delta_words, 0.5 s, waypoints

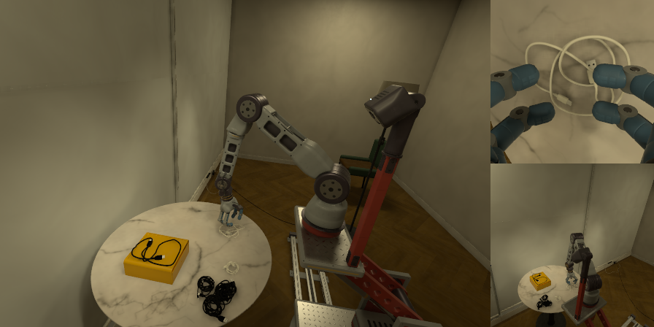R 5 762 992, 24 97 5, -63 19 -75, 42, tips 18 -34 134, 18 24 130, -18 26 131, -18 -24 130. Base. Camera 835, 4 39 92, 100 -9 0

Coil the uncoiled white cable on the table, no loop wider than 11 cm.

R right 6 down 2 away 14 tipnear 5 ccw 26 tipright 10 close 19t500514496i500493500m500493500r500506500 B500500500
